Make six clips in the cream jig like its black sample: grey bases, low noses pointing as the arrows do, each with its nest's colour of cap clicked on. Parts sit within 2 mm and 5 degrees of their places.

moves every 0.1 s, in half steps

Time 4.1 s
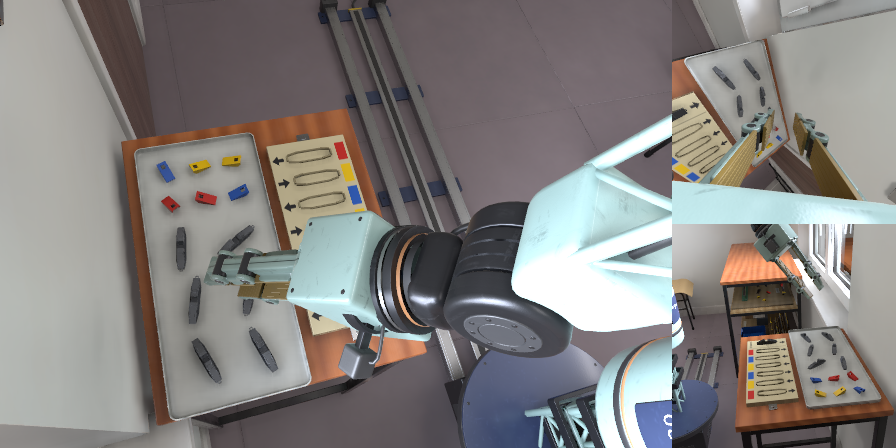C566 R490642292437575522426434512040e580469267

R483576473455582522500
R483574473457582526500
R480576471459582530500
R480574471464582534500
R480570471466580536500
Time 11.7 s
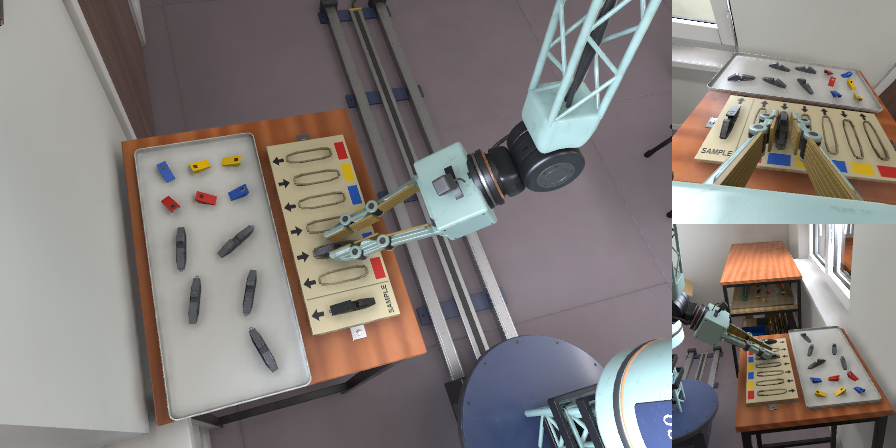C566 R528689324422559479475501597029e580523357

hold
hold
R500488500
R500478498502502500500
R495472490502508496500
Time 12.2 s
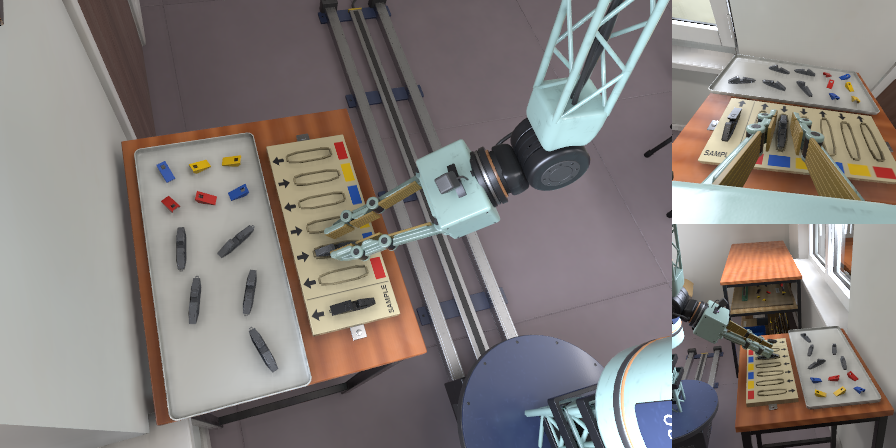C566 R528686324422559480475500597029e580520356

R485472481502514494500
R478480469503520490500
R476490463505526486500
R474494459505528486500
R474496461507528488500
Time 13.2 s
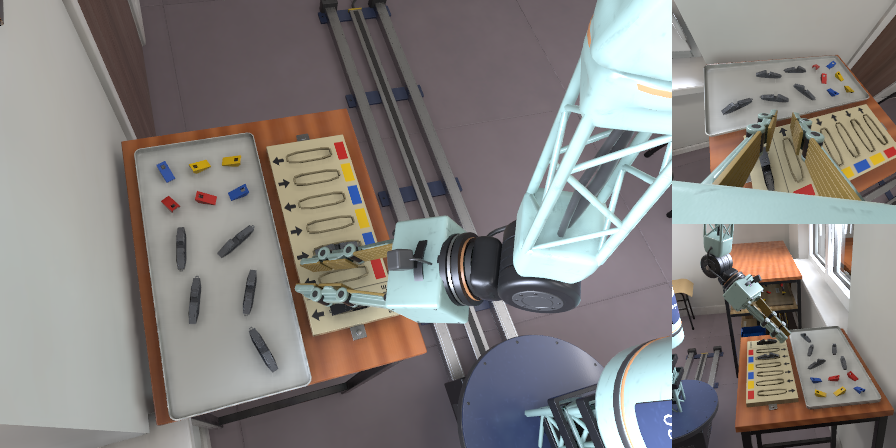C566 R515681305433572518519493598029e555504299

R476498459510530497500
R474498461510530499500
R472500459508532502500
R472502457508534504500
R474502457508536506500
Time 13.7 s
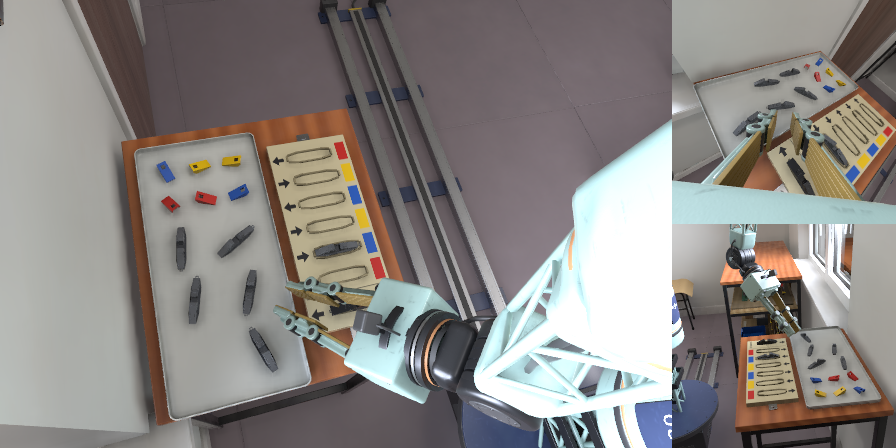C566 R508681294440569540546489588029e546505264

R470504453507542510500
R467506450505546514500
R467510448503548516500
R470514453501548518500
R472518459499544518500
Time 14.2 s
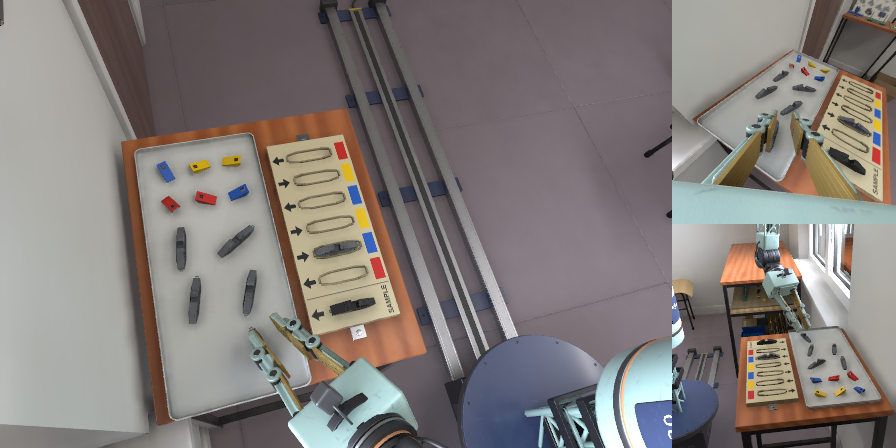C566 R500683282453561563579497562029e543512231

R483516473499528512500
R493512488498512504500
hold
hold
hold
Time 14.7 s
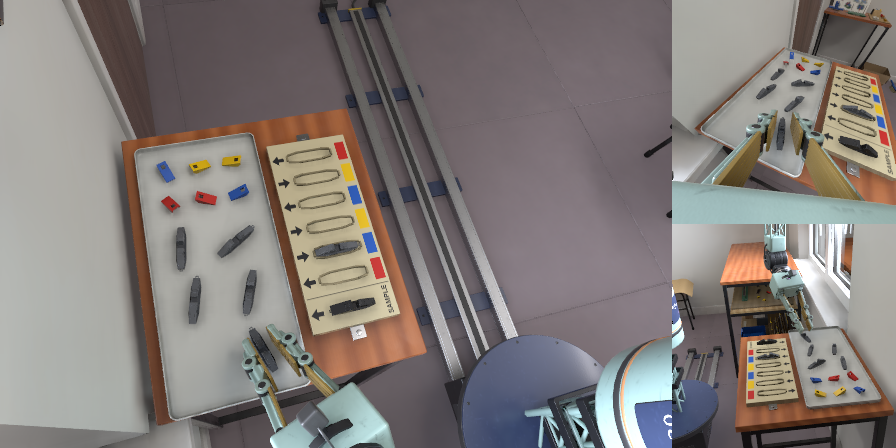C566 R498685279457560567584500554029e541516224

hold
hold
R500508500
R498518498
R498524498
R500526500
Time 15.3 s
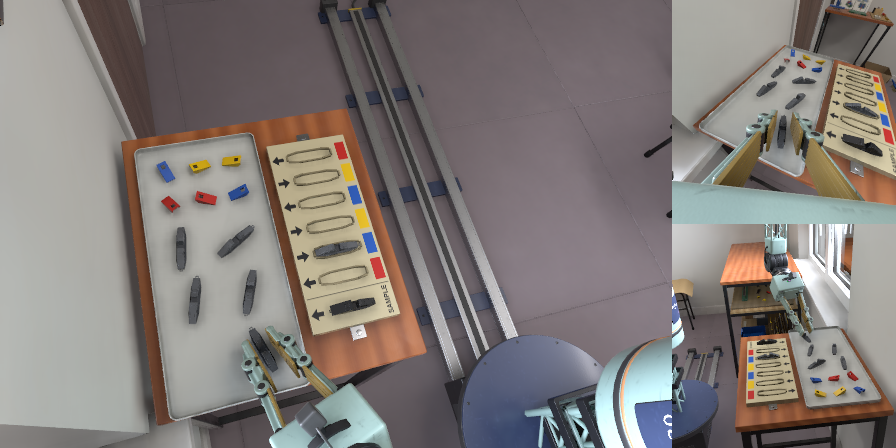C566 R498688279457560567584500554029e540519224

R500518500
R500510500
hold
R500502500
hold
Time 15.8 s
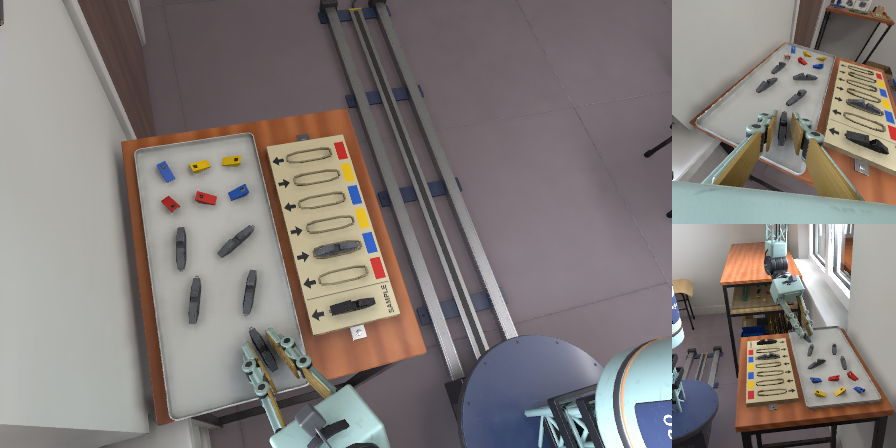C566 R498691279457560567584500554029e538522223

R500500500500500500472
hold
hold
hold
hold
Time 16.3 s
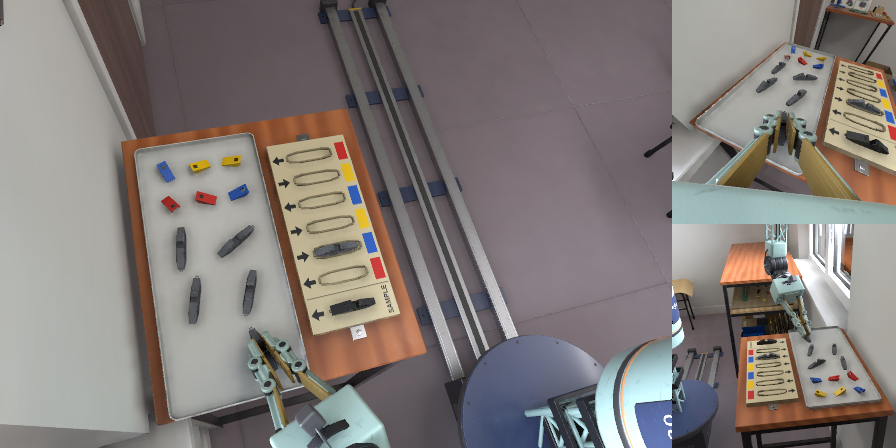C566 R498691279457560567584500554010e538522223

hold
hold
hold
R500484500500500502500
R502466502498498502500
R508454508496490496500
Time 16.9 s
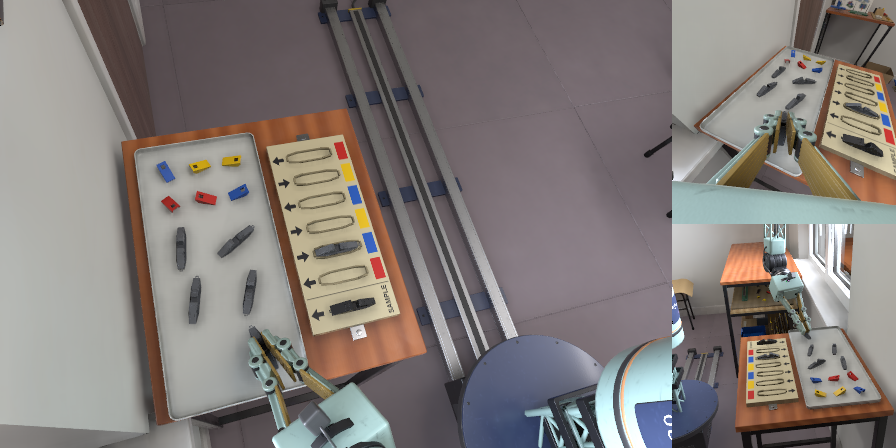C566 R499686279455560566583501556010e540519224

R515452515493480490500
R523462527489468483500
R532476536487458477500
R536484542487454475500
R538490540489452477500
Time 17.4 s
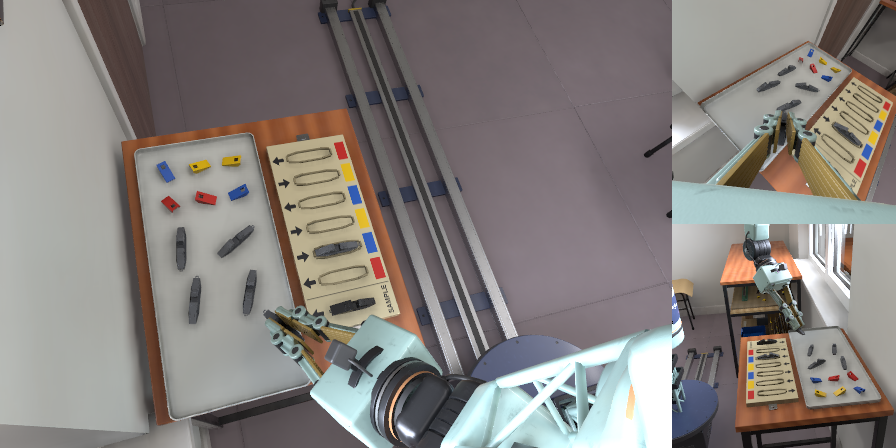C566 R506678288449574544559493580010e550500247

R540494540491452478500
R538496538493452482500
R538496540495452488500
R538498540496452492500
R536502538496454496500
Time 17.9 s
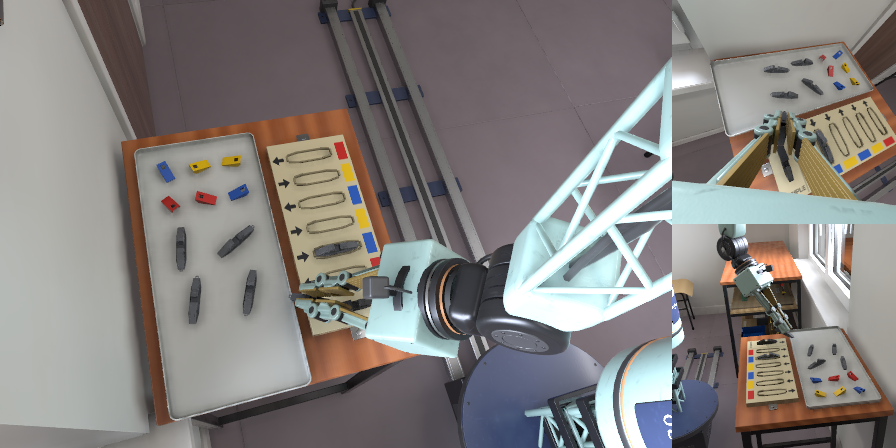C566 R516677298445581518518490598010e559491280

R534502536496458504500
R532504534497462510500
R534506532495464512500
R532508530493468516500
R530512531489474521500
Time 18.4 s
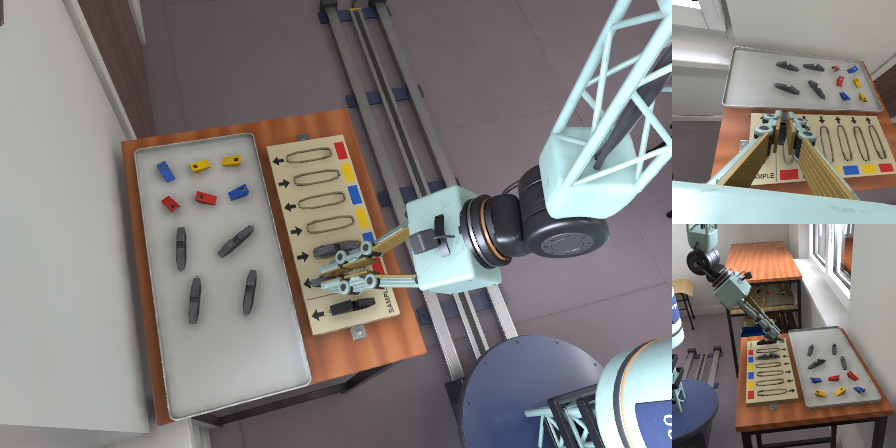C566 R525679306435576497488493599010e567496312

R530516529487476525500
R529520527485480525500
R525526525483484525500
R517524519487488521500
R509518512493494512500
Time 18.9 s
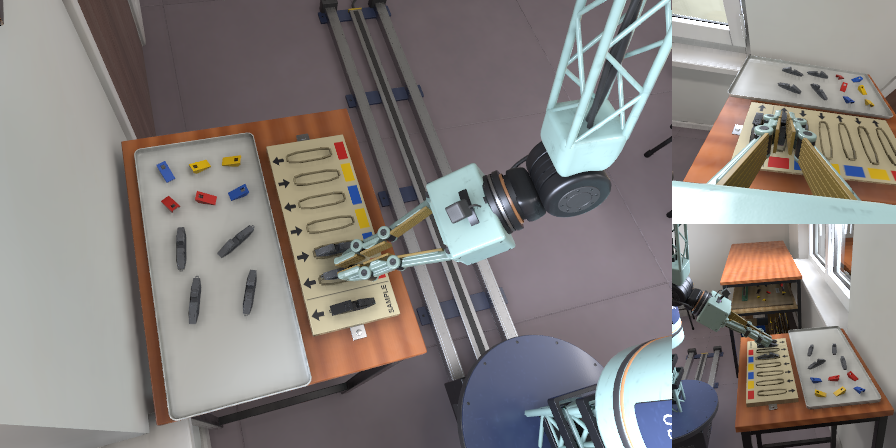C566 R531684312423561480474499597010e575517347

R504510502
hold
hold
R498502500
R498506500
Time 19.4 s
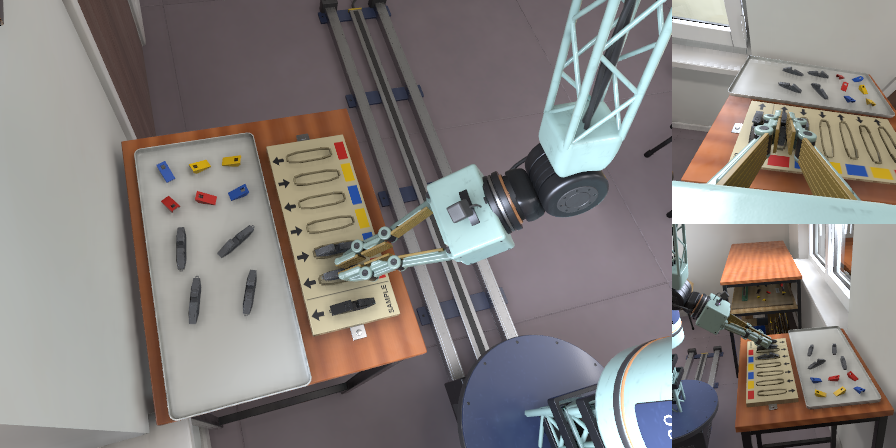C566 R532685312423560480474500597010e575520350

R500512500498500500500
R500514500
R500516500
R500510500
R500504502500500500518
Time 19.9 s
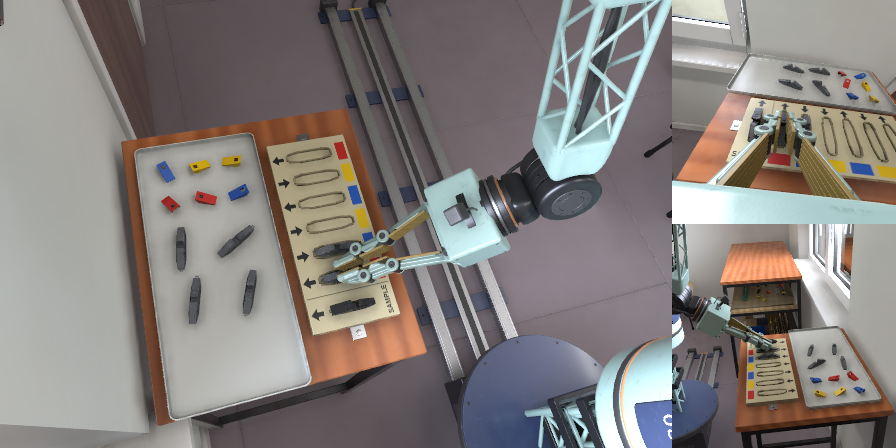C566 R532688312423560479474501597010e574524352

R500502500
hold
hold
hold
hold
R500490500
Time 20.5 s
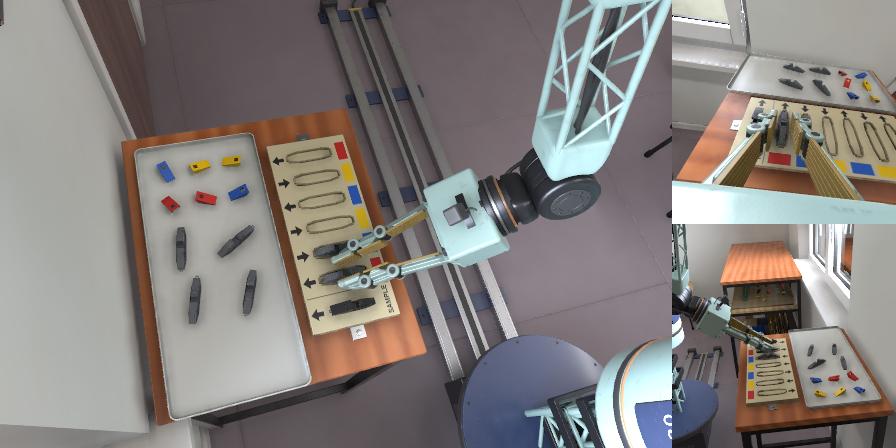C566 R532688312423560479474501597028e574524352

R498478500500498500500
R486472499502492498500
R470474496502482494500
R445480491504466492500
R431488490503456490500
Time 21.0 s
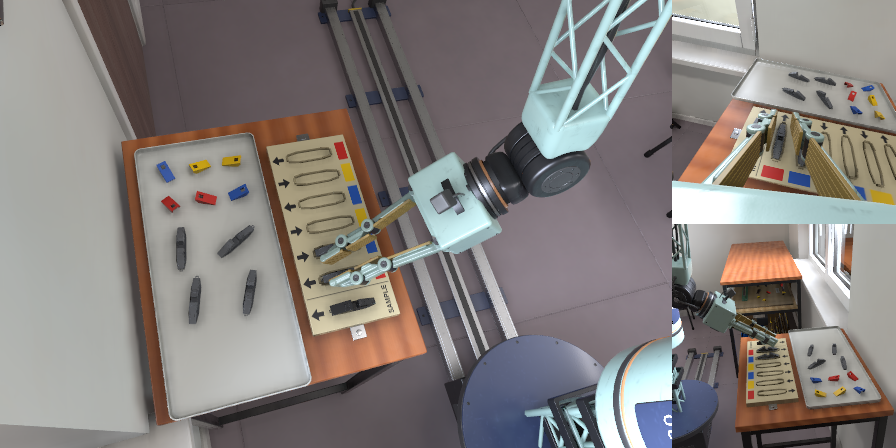C566 R525682311428562469461500592028e576512345

R425494490505452488500
R425496492507454490500
R427498492510456491500
R427500488510456493500
R425498486510456493500
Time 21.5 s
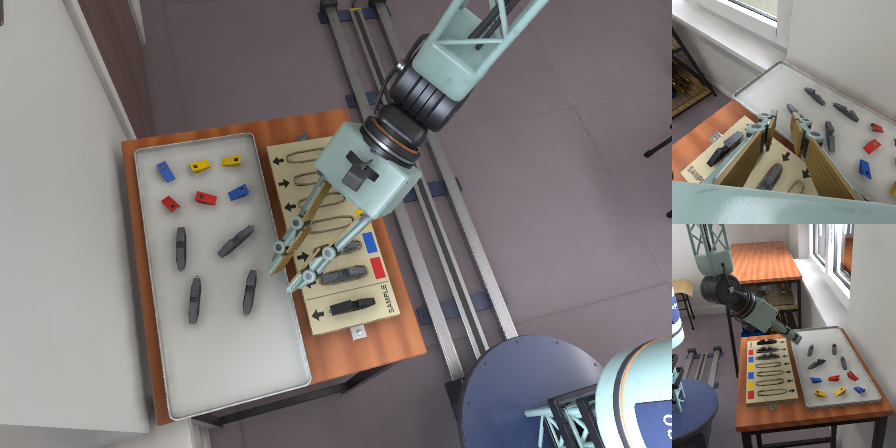C566 R507682309451570448428501570028e570508334

R423500486510456493500
R419500482512454495500
R415500480512450497500
R413504478514448497500
R411508481514448499500
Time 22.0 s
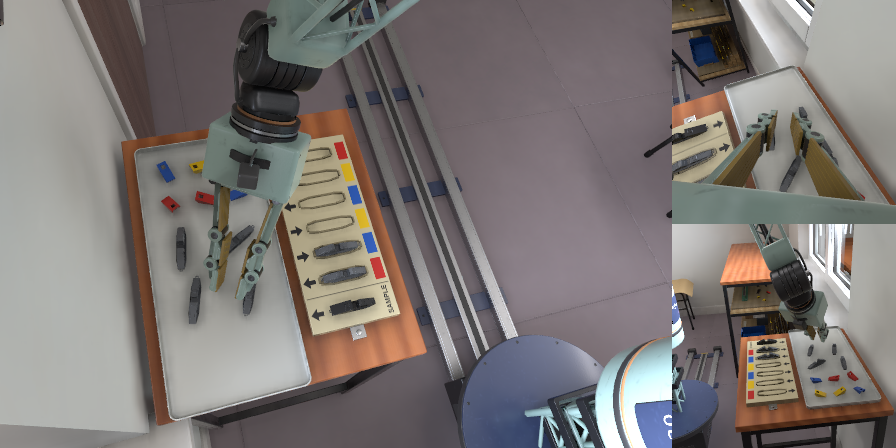C566 R482681304486579440403502525028e555519321

R425512480512456501500
R445516485508468504500
R471514489504484504500
R490510495502496504500
R500508498
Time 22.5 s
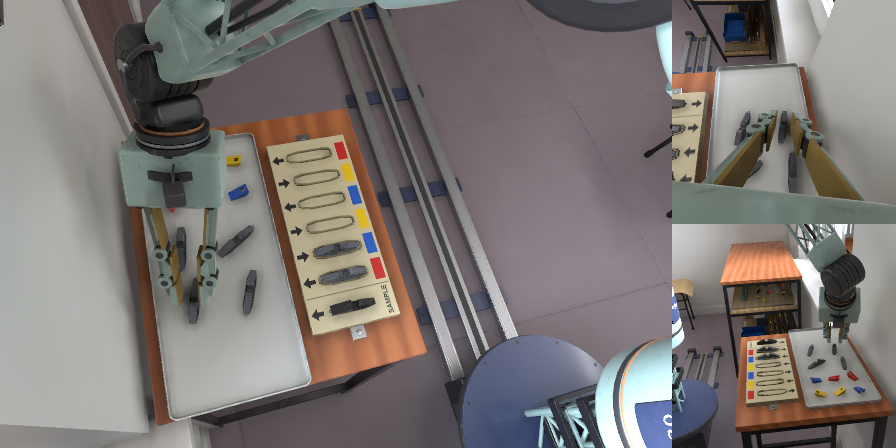C566 R469685301503583444400502498028e544532313

hold
hold
hold
R500508500
R500516500500502502500
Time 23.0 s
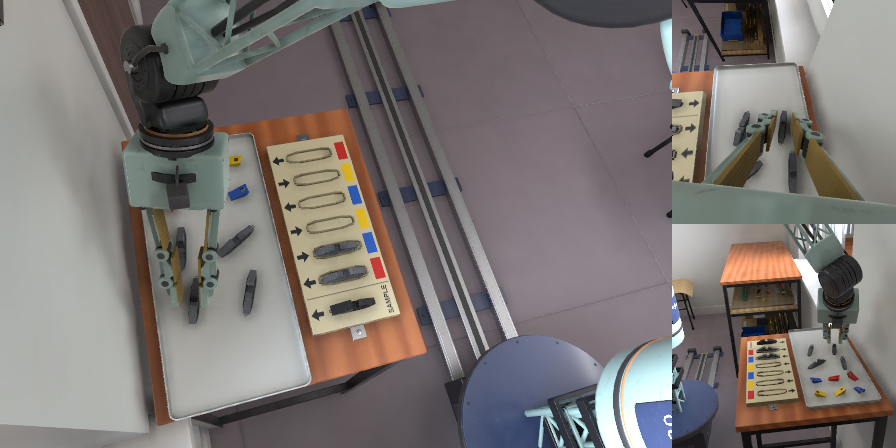C566 R469685301501583444400500499028e544532314

R500524500
R500526500
R498520500
R500510500
hold
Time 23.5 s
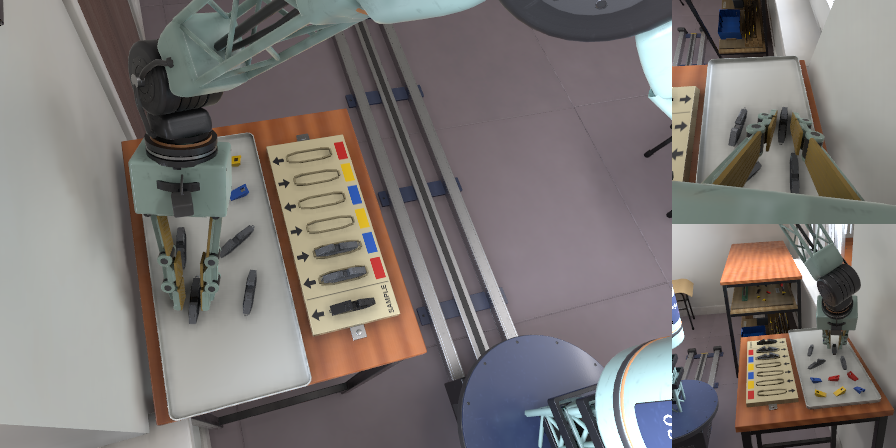C566 R469691301500583444400500499028e543535315

R500502500500500500472
hold
hold
hold
hold
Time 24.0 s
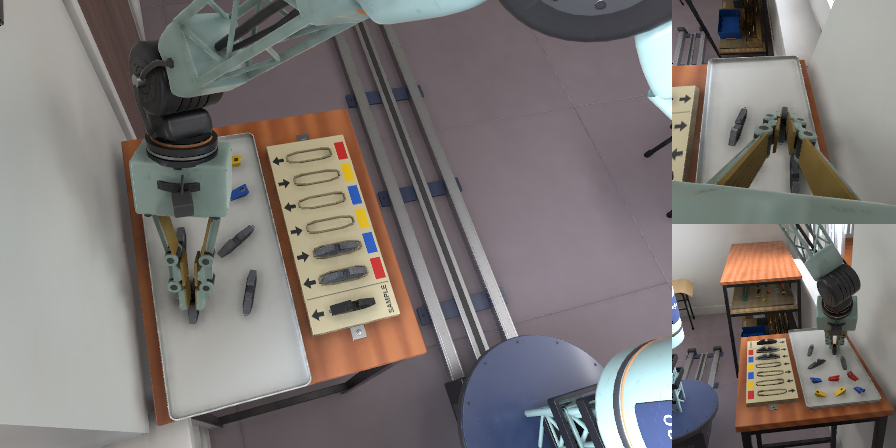C566 R469691301500583444400500499011e543535315

hold
hold
hold
R500484500
R502466502
R511454511500508500500
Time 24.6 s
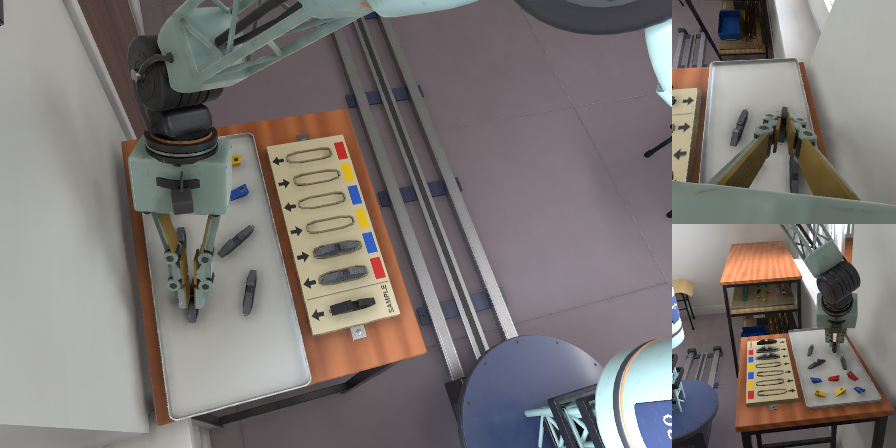C566 R469689301500583444400500500010e544532314

R521456527500518500500
R547468552498532500500
R566482577498546500500
R577492590498556500500
R581496594500558498500
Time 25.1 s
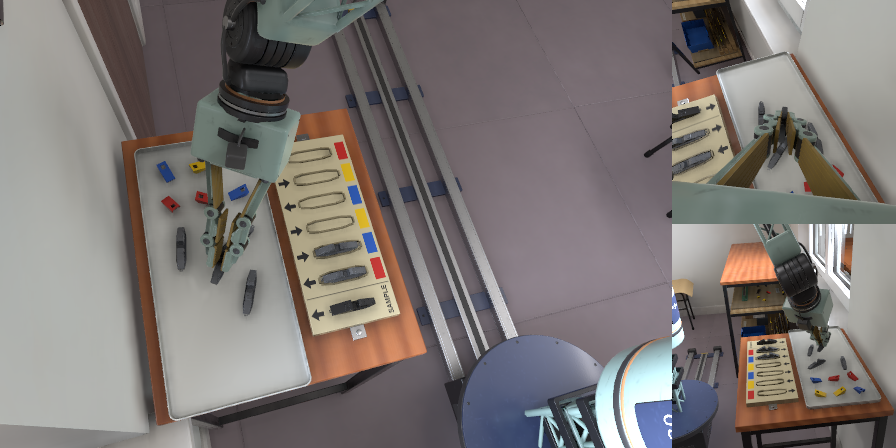C566 R482680317479582447406498535010e560515326

R581500592500558496500
R581500592502558496500
R579500590502560496500
R579500588502558496500
R575504586502556496500
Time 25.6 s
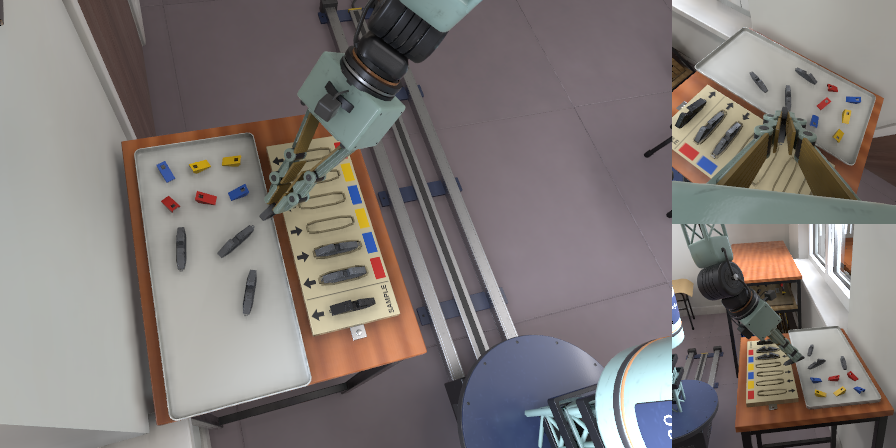C566 R504680342454582466440499580010e580503340

R572510582502554496500
R558514569502546496500
R543518550502536496500
R521518527502520496500
R505512510
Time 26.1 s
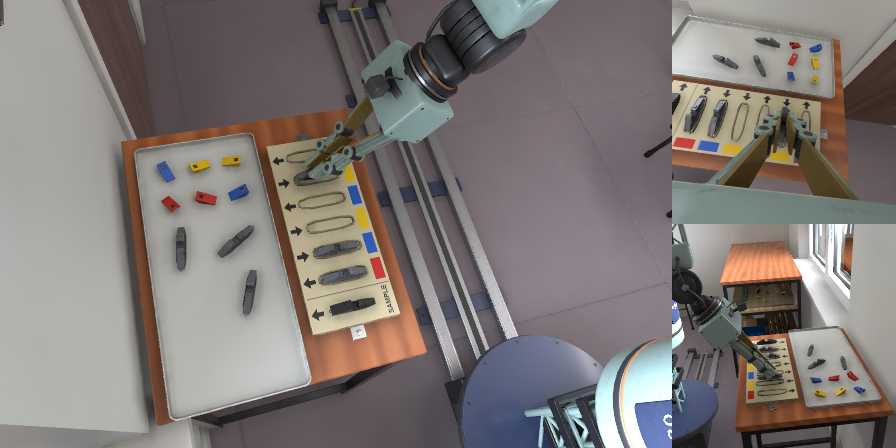C566 R519683358446582484473501596010e588501347

R496506500
R496502498
hold
hold
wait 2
R500506500500502500500
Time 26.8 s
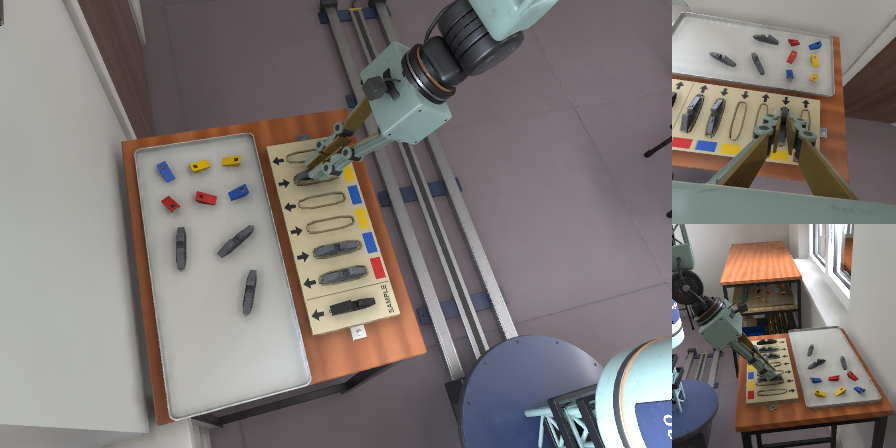C566 R519685359446583486474500597010e588501347

R500512500
R498516500
R500514500498500502500
R500510500
R500506500500500500517
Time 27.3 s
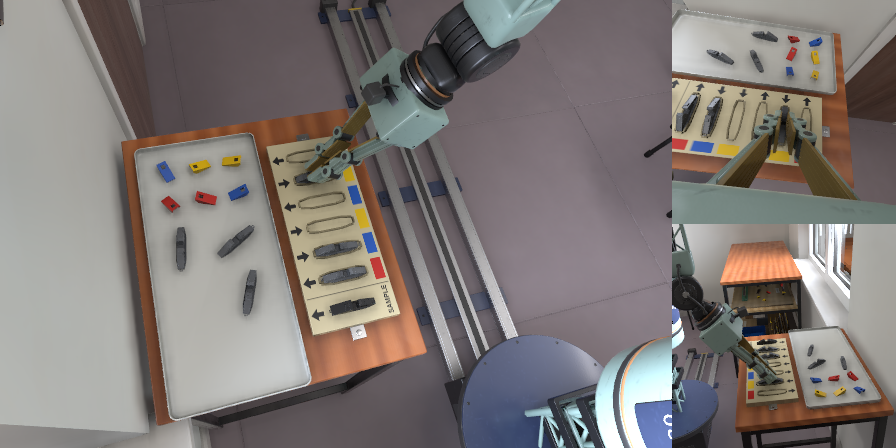C566 R518688359445582485475501597010e587504348

R500504500
hold
hold
hold
hold
hold
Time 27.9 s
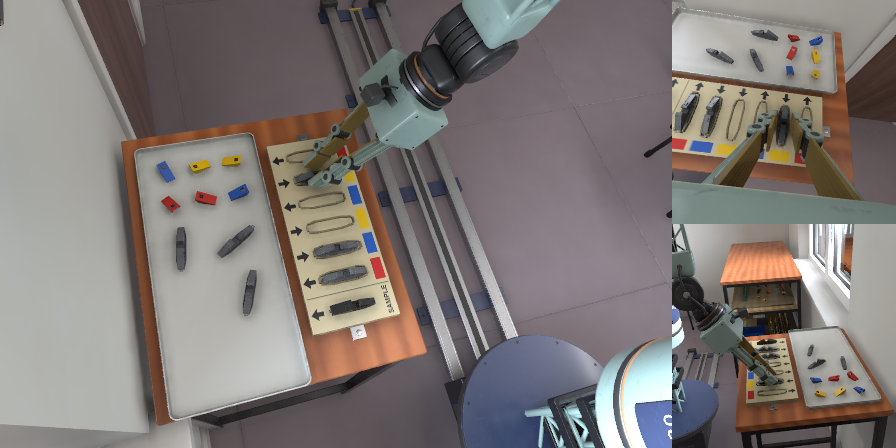C566 R518688359446583486475500597028e586504348

hold
R500488500
R498478498
R491470490500496504500
R477472479498488508500
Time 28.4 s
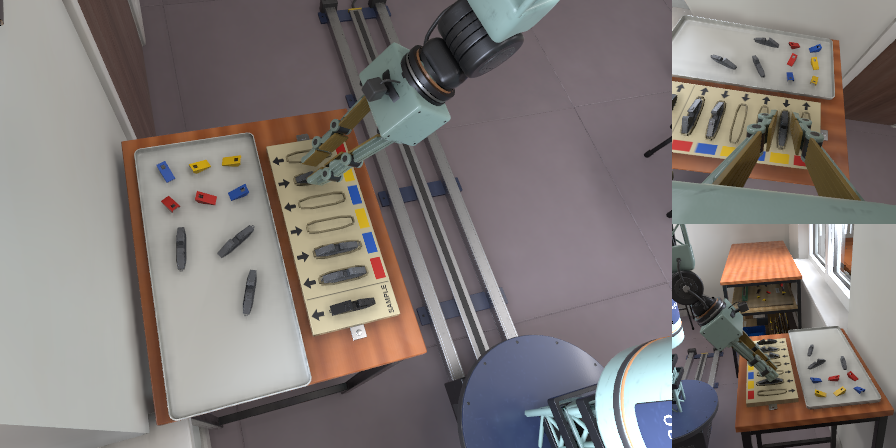C566 R517683357445582484473500596028e587501346

R456480458495478512500
R435490439491468518500
R422500428489462523500
R418502424487460523500
R416506424485460523500
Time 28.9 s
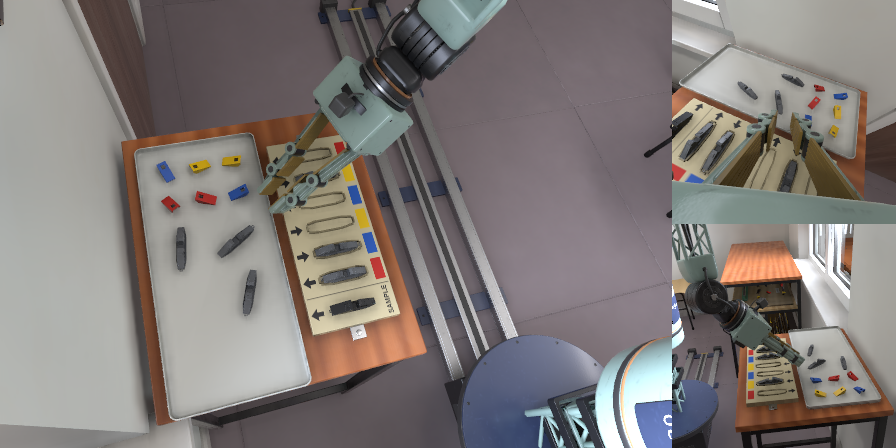C566 R498682340442571461444500583028e579509346

R420508426483460523500
R435512441483468519500
R452516456487478515500
R475514475493488510500
R490510491
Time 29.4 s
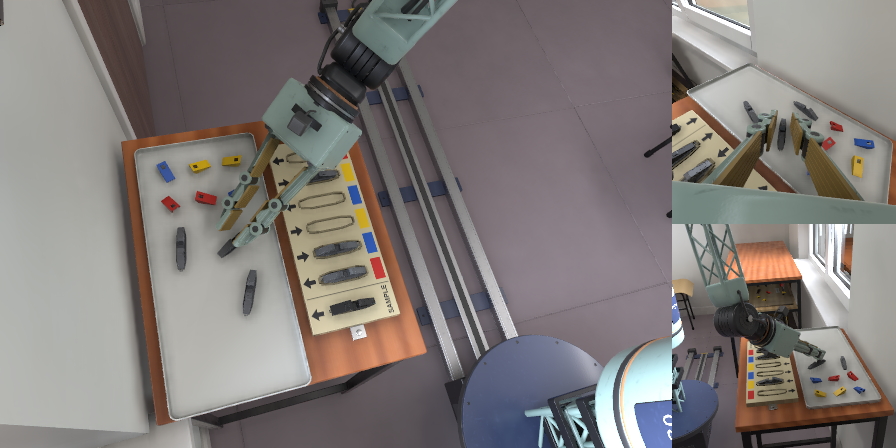C566 R485685328446560441427501568028e568526347

R500504500
hold
R500502500
hold
hold
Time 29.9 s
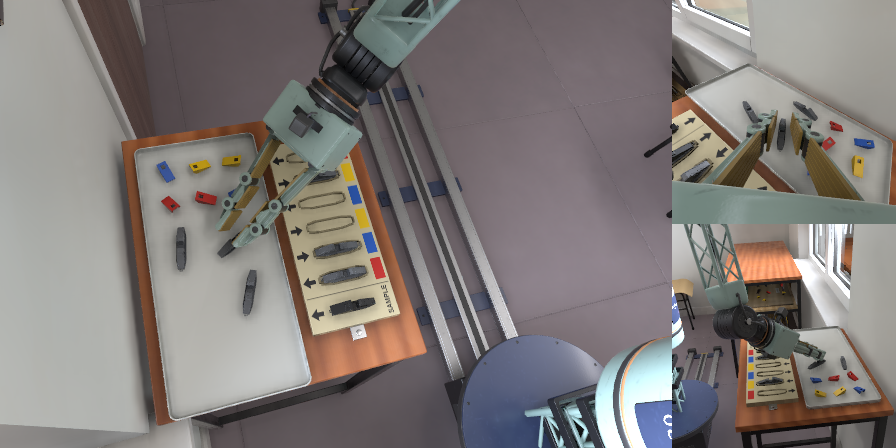C566 R485685328445559441427500569028e568527347

R500508500
R500516500498500502500
R500524500
R500526500
R500520500
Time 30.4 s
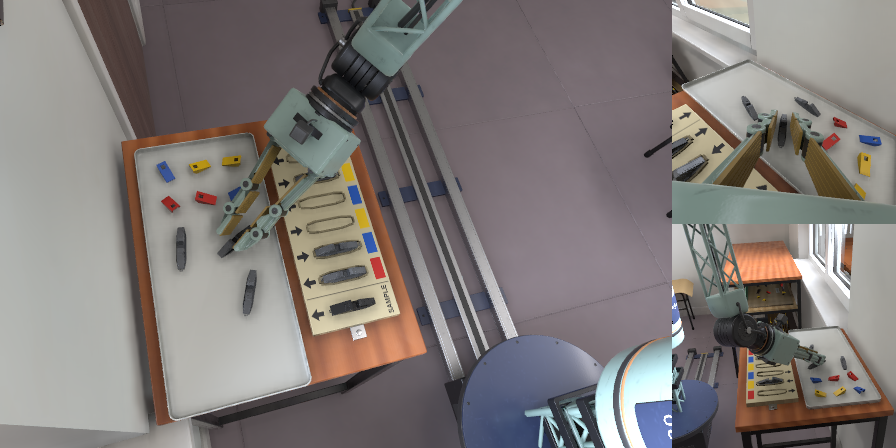C566 R485691328444558440427500568028e566532349

R500510500
R500502502
hold
R500500500502500500472
hold
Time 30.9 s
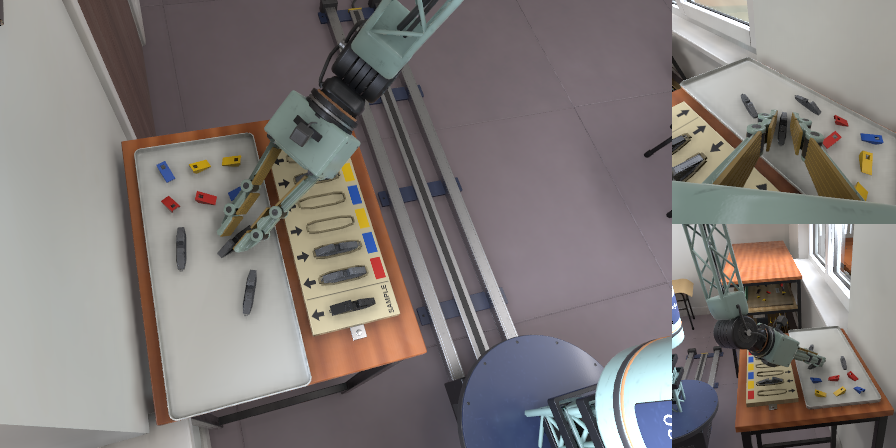C566 R485691328444558441427500568028e566533349

hold
hold
hold
hold
hold
hold
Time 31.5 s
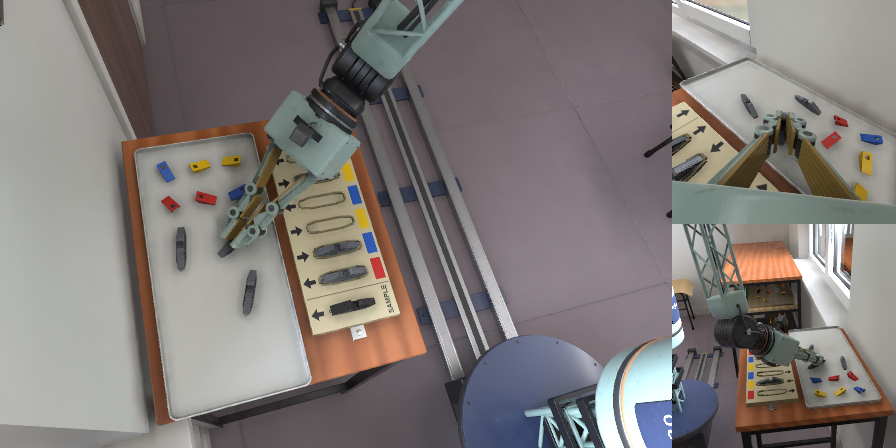C566 R485691328444559441427499568010e566532349

R500484500
R502466500500502500500
R516456503500506498500
R534456506500512498500
R571468514498526500500
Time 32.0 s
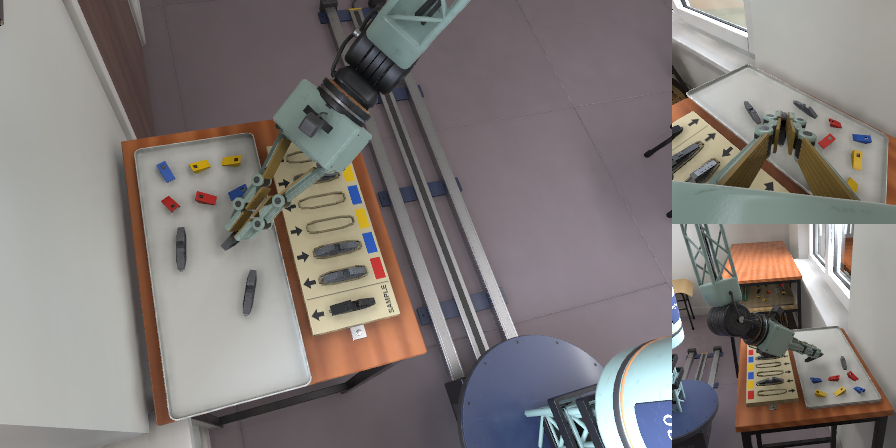C566 R489683329441559445431500573010e570523347

R603484519498538500500
R621498524498546500500
R625508522498546498500
R609514518498540498500
R585518514498530498500
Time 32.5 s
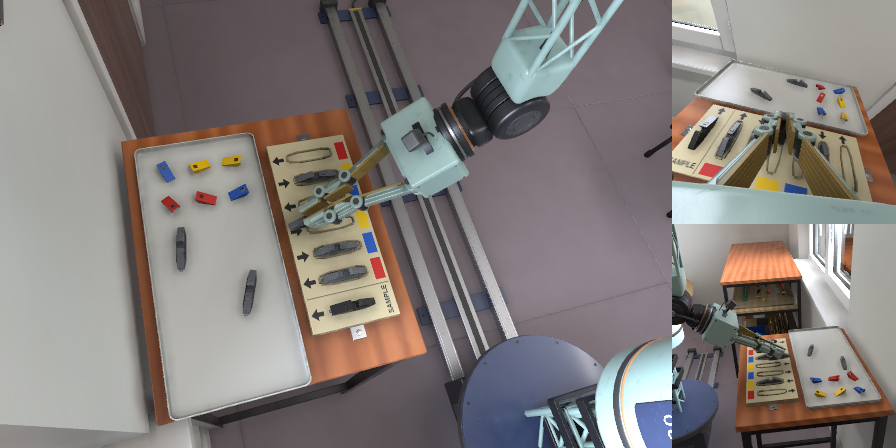C566 R519682335423558473467499594010e585515356

R548520508498518496500
R516516503
R500508500500500498500
hold
hold
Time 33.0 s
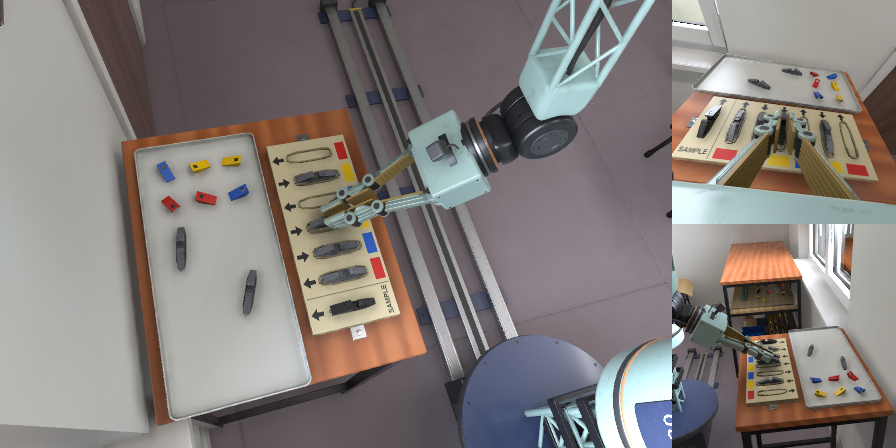C566 R526685336422559479475500597010e586517359

R498502500
hold
hold
R500506500
R500512500
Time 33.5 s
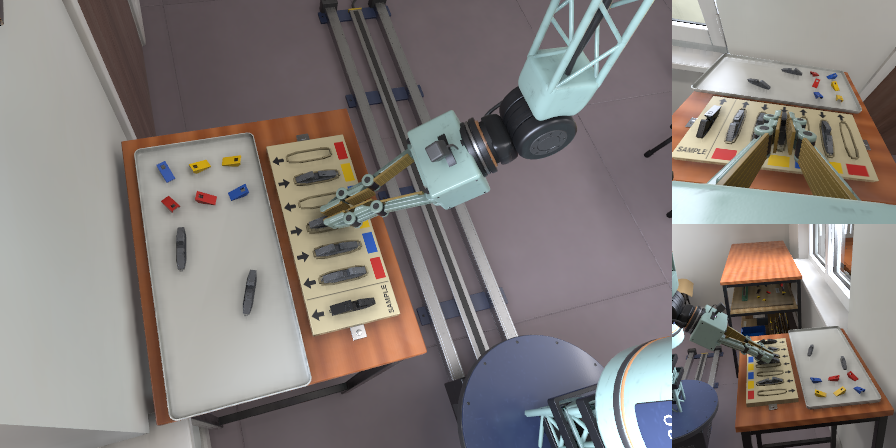C566 R526685336422559479474500597010e586518360

R498516500
R500514500
R500510500
R500506500500500500518
hold
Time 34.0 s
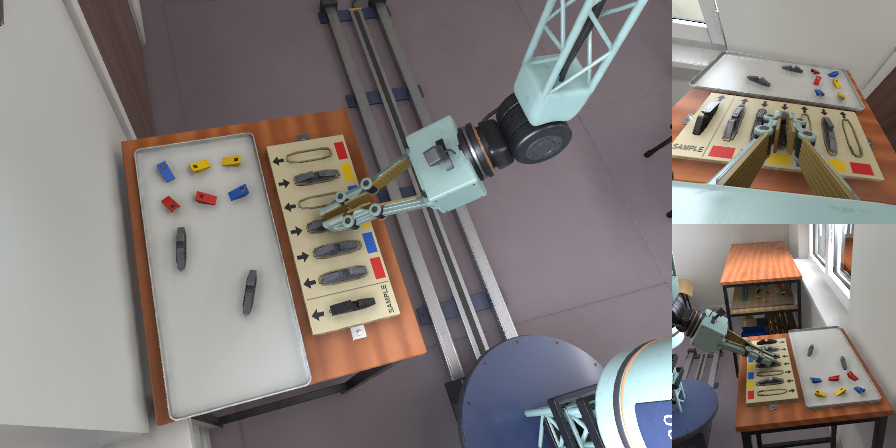C566 R526688336421558479474500597010e585522361

hold
hold
hold
hold
hold
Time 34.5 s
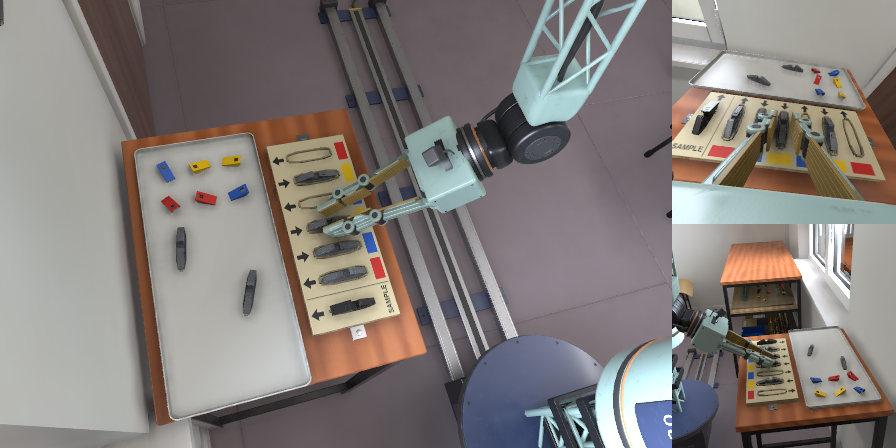C566 R525689336422558479474500597028e585522361

hold
R500488500
R498478498500498498500
R492470492500490496500
R479470483502478496500
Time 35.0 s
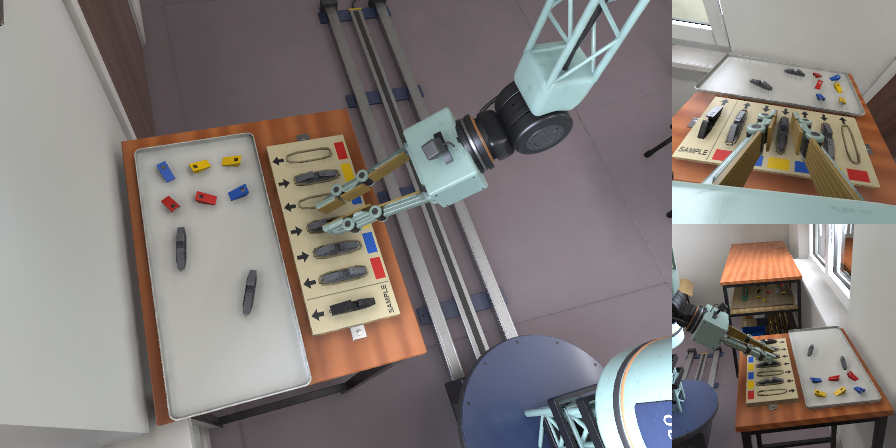C566 R524684335424560475470500595028e586517358

R464480470504464494500
R454490462503454490500
R450496459505448488500
R448496459507446490500
R446498457510446491500
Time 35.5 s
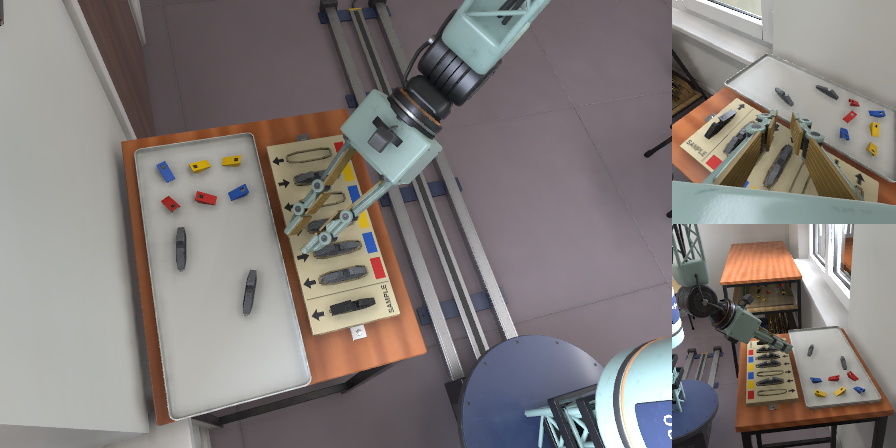C566 R511682324447568449431500572028e580510347

R444500453510444491500
R441502447512440493500
R437504441514438495500
R441508443514440495500
R447512449512446497500
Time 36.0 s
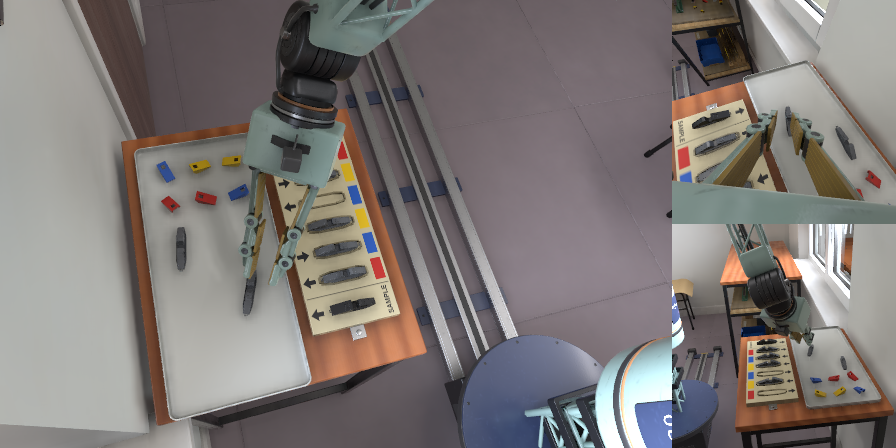C566 R495682310486577438403501523028e562517330

R460516460510460499500
R479514477506480502500
R494506494
R502502502498502502500
hold
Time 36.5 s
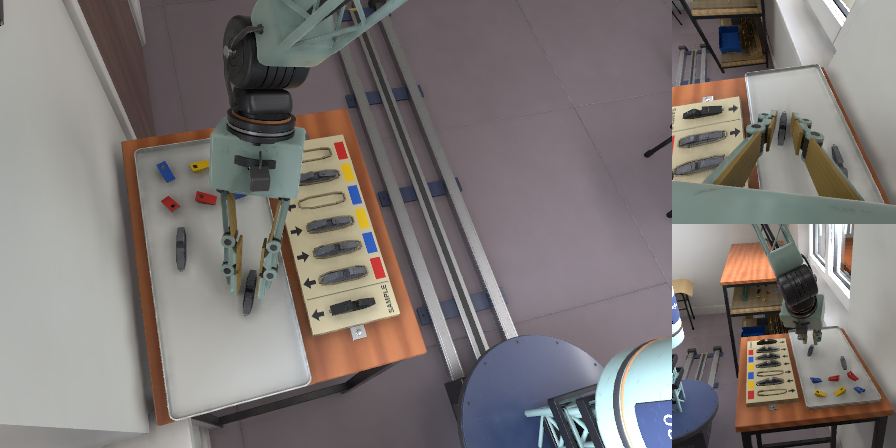C566 R491685306495579439400501509028e554522324

R500502500
hold
R500504500
R500510500
R500518500
